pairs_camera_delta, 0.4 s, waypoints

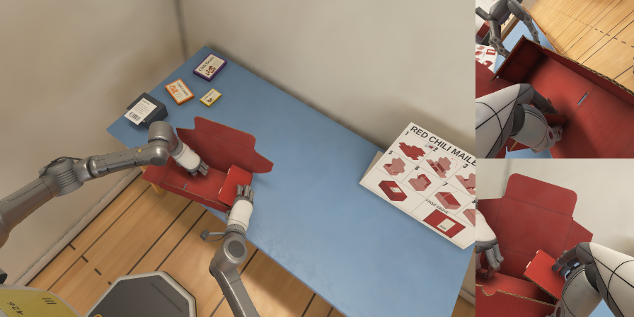R -13 148 981, -16 -10 98, 49 -87 -1, 80, tips 11 4 133, 26 99 135, 6 101 135, -11 99 131. L -190 37 1099, -11 20 97, -84 -54 1, 14, tips 19 -52 130, 26 -68 136, 5 -97 134, -11 -102 131. Base. Camera 1828, 3 -45 -89

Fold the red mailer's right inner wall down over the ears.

R: position x=-5 y=+1 z=+9 rotation rx=-7.0 ry=+9.5 rz=-6.2 grip=-4 thumb thumb_x=+0 thumb_y=+0 thumb_z=+0 index index_x=+0 index_y=-1 index_z=+0 middle middle_x=+2 middle_y=-5 middle_z=+1 ring ring_x=+0 ring_y=+0 ring_z=+0 | L: position x=-4 y=+6 z=+11 rotation rx=-0.5 ry=-1.4 rz=+1.4 grip=-13 thumb thumb_x=+4 thumb_y=-16 thumb_z=-9 index index_x=+0 index_y=+10 index_z=-2 middle middle_x=+1 middle_y=-6 middle_z=+1 | base forward=+0 left=+0 turn_left=+0.0
